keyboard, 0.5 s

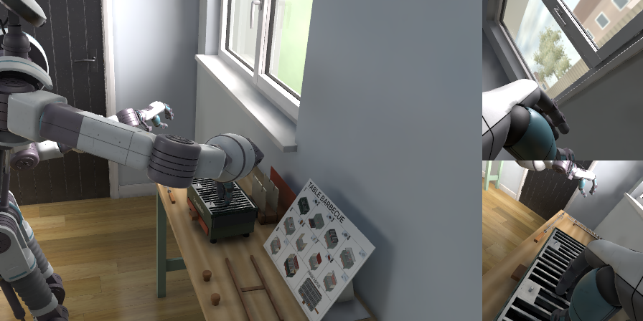R 6 899 1579, -1 100 0, -37 -1 93, 24, tips 21 36 153, 30 80 155, 6 79 154. L -291 869 2216, 39 69 61, -36 73 -59, 24, tips 22 -36 153, 30 -80 155, 6 -81 155. Base. Camera 1053, 3 43 90, 100 -7 0

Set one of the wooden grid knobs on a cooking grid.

R> r21 s1 x1 middle 0 1 1
